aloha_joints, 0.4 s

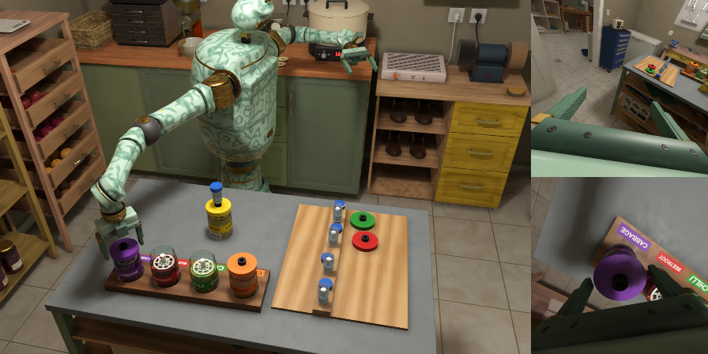R joints 103 114 -100 43 123 -103 -7, 30 -820 132, 0 0 -100, 53 85 0, 97. L joints -44 73 52 114 -57 54 -77, 433 375 266, 61 -72 -34, -76 -65 1, 110. Torso joints 341. Base. Camera 868 -1610 1125, -34 74 -58, 92 40 -3
[-0.771, 1.270, 0.906, 1.986, -0.994, 0.936, -1.336, 1.00, 1.802, 1.987, -1.747, 0.749, 2.150, -1.796, -0.114, 0.88, 0.341, 0.000, 0.000, 0.000]

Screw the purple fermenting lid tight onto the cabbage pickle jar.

[-0.771, 1.270, 0.906, 1.987, -0.995, 0.936, -1.336, 1.00, 1.942, 1.997, -1.720, 0.748, 2.041, -1.881, -0.917, 0.88, 0.340, 0.000, 0.000, 0.000]
